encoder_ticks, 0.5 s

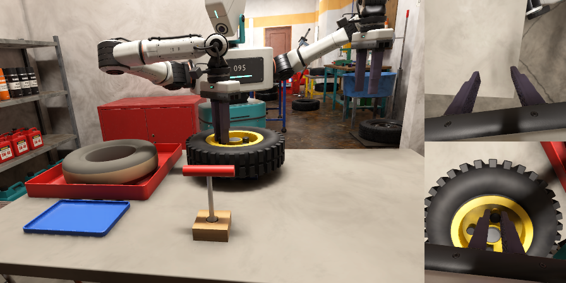R joints 109 43 -96 112 105 -91 -41, 407 -169 968, 0 0 -100, -94 -33 0, 20. L joints 127 47 -107 88 -66 102 -64, 468 283 1078, 0 0 -100, -97 25 0, 62. Torso joints 314. Base. Camera 1153 -409 1197, -92 26 -29, 29 96 -6
3291,2541,952,3322,3246,1009,1579,20,3495,2585,827,3054,1302,3203,1315,62,314,0,0,2048

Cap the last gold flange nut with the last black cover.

3290,2540,937,3324,3241,1024,1578,15,3495,2586,827,3055,1302,3202,1315,62,314,0,0,2048
